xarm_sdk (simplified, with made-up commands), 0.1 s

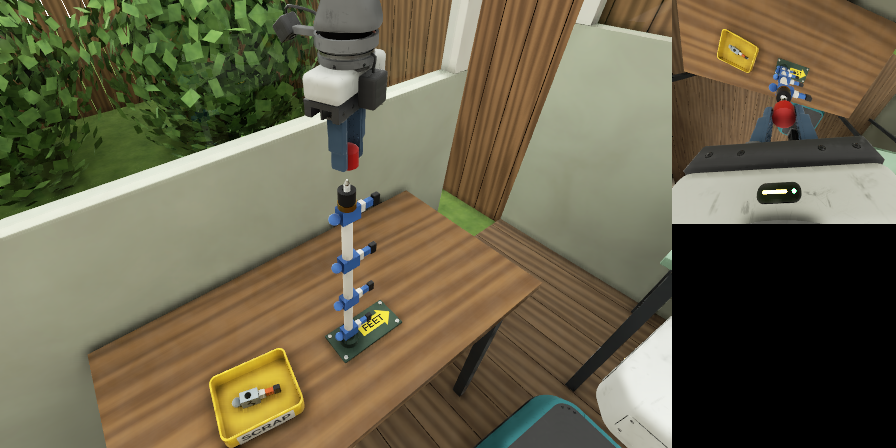R 525 419 495, 0 0 -100, 45 -90 0, 31. Camera 174 643 751, 64 -37 -68, -52 -85 -3
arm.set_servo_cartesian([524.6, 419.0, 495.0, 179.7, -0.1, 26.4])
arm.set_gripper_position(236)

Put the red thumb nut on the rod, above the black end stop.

arm.set_servo_cartesian([525.8, 419.0, 487.8, 179.8, -0.1, 26.3])
arm.set_gripper_position(1)
